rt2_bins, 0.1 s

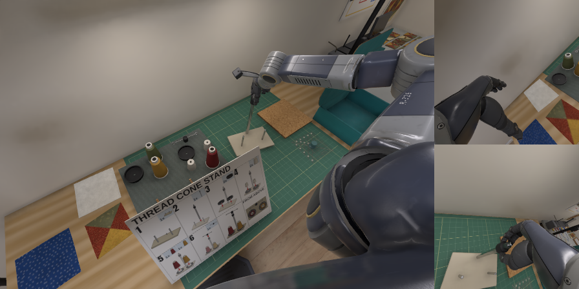R 580 -399 233, -1 0 -100, 89 -46 -1, 17, tips 14 31 124, 24 65 126, 6 59 125, -10 40 58, -21 40 53. L 443 380 371, 0 0 -100, -100 0 0, 96, tips 15 12 123, 21 -106 124, 4 -106 125, -13 -107 122, -28 -104 102. Base. Head -23 54. Camera 100 -28 738, 54 -23 -81, -39 -92 0

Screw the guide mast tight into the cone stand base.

0 128 128 128 128 127 90 252 128 129 128 128 128 128 128 127 128 128 128 128 128 128 128 128 128 128 128 128 128 0 128 128 128 128 128 128 128 128 128 128 128 128 128 128 128 128 128 128 128 128
